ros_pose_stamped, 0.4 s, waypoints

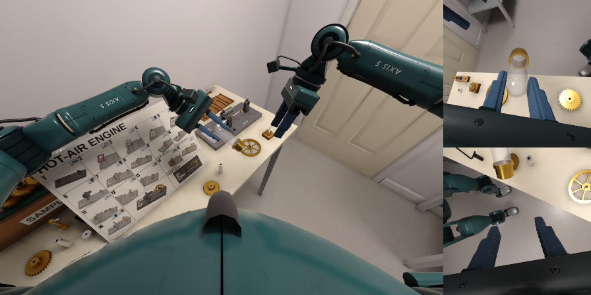R 447 -153 274, -20 32 -93, 96 -12 -25, 50. L 459 5 245, -16 -75 -64, -61 59 -54, 30. Base. Head 0 50. Camera 106 0 596, 64 0 -77, 0 -100 0
right_pose: {position: {x: 0.4470, y: -0.1532, z: 0.2739}, orientation: {x: -0.746, y: -0.638, z: -0.028, w: 0.189}}
right_gripper: {position: 0.0505}
left_pose: {position: {x: 0.4587, y: 0.0048, z: 0.2454}, orientation: {x: 0.263, y: -0.867, z: 0.370, w: 0.203}}
left_gripper: {position: 0.0296}
base: {forward: 0.0000, left: 0.0000, turn_left: 0.000}
head: {pan: 0.001, tilt: 0.874}

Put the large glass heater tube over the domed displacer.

right_pose: {position: {x: 0.4575, y: -0.0876, z: 0.2100}, orientation: {x: -0.747, y: -0.584, z: -0.045, w: 0.314}}
left_pose: {position: {x: 0.4560, y: -0.0301, z: 0.1802}, orientation: {x: 0.220, y: -0.852, z: 0.428, w: 0.208}}
left_gripper: {position: 0.0004}
base: {forward: 0.0001, left: -0.0002, turn_left: 0.000}
